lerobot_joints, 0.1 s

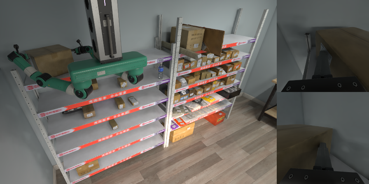R joints -26 87 42 -152 47 -19, 624 199 1755, 69 72 -8, 72 -69 -5, 0. L joints 48 92 48 -129 87 -22, 545 517 1757, 92 -14 -35, -9 -98 16, 0. Torso joints 641. Base. Camera -976 285 2165, 76 -39 -52, -47 -88 -3
{"right_j1.pos": -26.0, "right_j2.pos": 87.0, "right_j3.pos": 41.7, "right_j4.pos": -151.9, "right_j5.pos": 47.3, "right_j6.pos": -19.0, "right_grip.pos": 0, "left_j1.pos": 47.7, "left_j2.pos": 92.4, "left_j3.pos": 48.2, "left_j4.pos": -128.6, "left_j5.pos": 86.9, "left_j6.pos": -22.4, "left_grip.pos": 0, "t1.pos": 640.6, "forward.pos": 0.0, "left.pos": 0.0, "turn_left.pos": 0.0}

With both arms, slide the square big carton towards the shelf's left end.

{"right_j1.pos": -23.6, "right_j2.pos": 85.9, "right_j3.pos": 44.1, "right_j4.pos": -148.3, "right_j5.pos": 49.7, "right_j6.pos": -21.1, "right_grip.pos": 0, "left_j1.pos": 49.9, "left_j2.pos": 95.8, "left_j3.pos": 38.7, "left_j4.pos": -125.6, "left_j5.pos": 84.6, "left_j6.pos": -28.2, "left_grip.pos": 0, "t1.pos": 640.2, "forward.pos": -0.3, "left.pos": 0.0, "turn_left.pos": 0.0}
